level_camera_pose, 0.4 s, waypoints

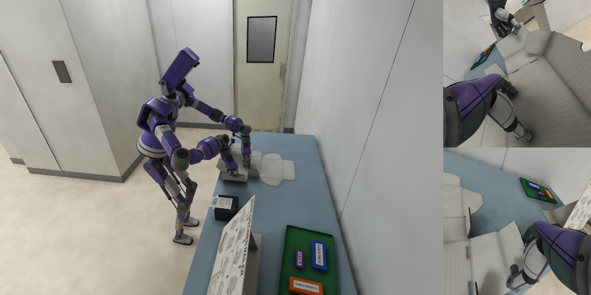R 25 908 1118, -8 99 15, 52 17 -84, 31, tips 16 15 107, 16 79 108, 6 43 74, -10 40 66. L 123 979 1343, 1 100 -1, -2 1 100, 87, tips 15 3 125, 21 -98 126, 3 -99 125, -12 -100 122. Base. Camera 995, -2 54 84, 100 4 0
R506727529492599515552517416031t500500500i500500500m500500500r500500500 L531745586501600499498501600087t500500500i500500500m500500500r500500500 B500500500

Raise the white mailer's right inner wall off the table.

R507720541487599512573517433030i500499500 L530748587500600500498500600088t500501500m500499501
